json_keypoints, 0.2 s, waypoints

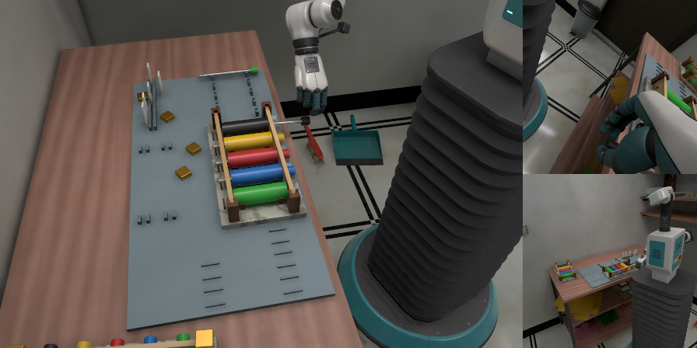R 301 -307 898, 0 0 -100, 34 94 0, 14, tips 15 33 124, 23 61 125, 6 61 126, -10 40 66, -21 39 59. Base. Camera 873 416 1621, -34 -59 -73, -86 50 -1
{"arm": {"points": [301.4, -307.2, 1018.1, 295.3, -322.7, 898.1, 306.7, -291.0, 898.1], "thumb": [15.5, 32.6, 124.2], "index": [23.4, 61.5, 125.4], "middle": [5.9, 61.1, 125.6], "ring": [-10.1, 40.3, 65.8], "little": [-21.0, 39.5, 59.2]}, "base": [0.0, 0.0, 0.000]}

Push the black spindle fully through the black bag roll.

{"arm": {"points": [302.0, -309.1, 989.4, 295.9, -325.1, 869.4, 307.4, -293.0, 869.4], "thumb": [15.5, 33.2, 124.2], "index": [23.3, 61.4, 125.4], "middle": [5.9, 60.4, 125.8], "little": [-21.4, 39.5, 58.7]}, "base": [-0.3, 0.0, -0.001]}
